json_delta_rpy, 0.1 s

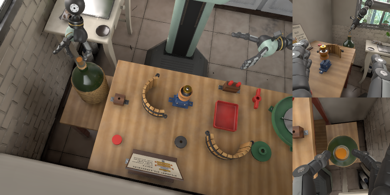R 478 -510 173, 49 -2 -87, -5 -100 0, 43, tips 0 -31 145, 23 99 132, 0 30 147, -23 101 130. L 364 184 281, 33 -94 -7, -94 -33 -3, 126, tips 0 76 145, 23 -74 147, 0 -74 147, -23 -74 147. Camera 950 -135 1089, -34 -3 -94, -19 98 3

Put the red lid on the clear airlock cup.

{"right": {"position": {"x": 1.9, "y": 1.3, "z": 5.5}, "grip": 0.40, "thumb": {"thumb_x": 0.0, "thumb_y": -2.9, "thumb_z": 0.0}, "middle": {"middle_x": 0.0, "middle_y": 2.9, "middle_z": 0.0}}}
